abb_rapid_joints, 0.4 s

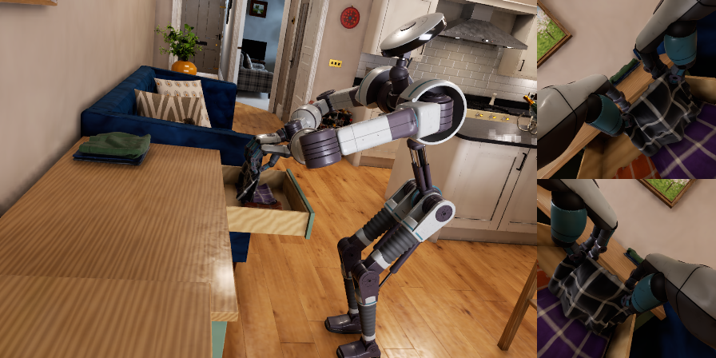R joints 51 73 -56 132 -4 -46 72, 615 -266 848, 44 1 -90, 87 26 43, 0, tips 21 53 152, 29 74 154, 5 72 155. L joints 101 20 -109 122 3 -91 97, 609 -122 849, 43 0 -90, -88 24 -41, 0, tips 27 -54 151, 34 -72 156, 6 -61 152. Torso joints 444. Base. Camera 921 1496 1436, -21 -91 -35, -97 16 15
T_ROB_R: MoveAbsJ [51.3,73.0,-56.1,131.8,-4.3,-46.0,71.5], vmax, fine, tool0;
T_ROB_R: g_MoveTo 0.0;
T_ROB_R: Set_thumb [21.3,53.1,152.1];
T_ROB_R: Set_index [29.4,74.5,153.6];
T_ROB_R: Set_middle [5.0,71.7,155.2];
T_ROB_L: MoveAbsJ [101.1,20.2,-109.0,121.9,3.4,-90.9,97.1], vmax, fine, tool0;
T_ROB_L: g_MoveTo 0.0;
T_ROB_L: Set_thumb [26.8,-53.7,150.9];
T_ROB_L: Set_index [34.0,-71.9,156.0];
T_ROB_L: Set_middle [6.4,-61.3,151.6];
Set_torso [444.3];
Set_base [0.0,0.0,0.0];

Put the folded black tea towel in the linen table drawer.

T_ROB_R: MoveAbsJ [49.4,74.0,-56.8,133.0,-4.8,-46.6,72.3], vmax, fine, tool0;
T_ROB_R: Set_thumb [26.5,85.8,136.3];
T_ROB_R: Set_index [28.8,54.5,145.7];
T_ROB_R: Set_middle [7.0,57.8,149.0];
T_ROB_L: MoveAbsJ [99.4,19.9,-109.4,122.9,3.7,-92.2,97.5], vmax, fine, tool0;
T_ROB_L: Set_thumb [25.7,-81.5,136.7];
T_ROB_L: Set_index [28.8,-43.6,143.4];
T_ROB_L: Set_middle [7.1,-55.5,148.3];
Set_base [0.0,0.1,0.0];
